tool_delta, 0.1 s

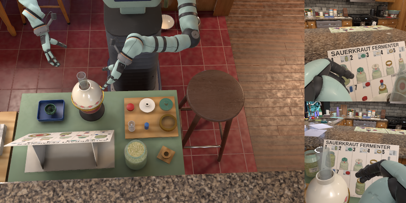R -353 1108 786, 65 75 -13, -19 -1 -98, 81, tips 12 -10 103, 17 89 104, 3 89 105. L -160 1120 676, -72 69 -4, -5 0 100, 59, tips 13 10 103, 13 -87 104, 5 -36 62. Base. Camera 1432, 4 89 45, 100 -4 0

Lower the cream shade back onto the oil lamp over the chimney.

R500500500t500499500i500500500m500500500 L496500467499500500499t500500500i500498500m500500500 B500500500
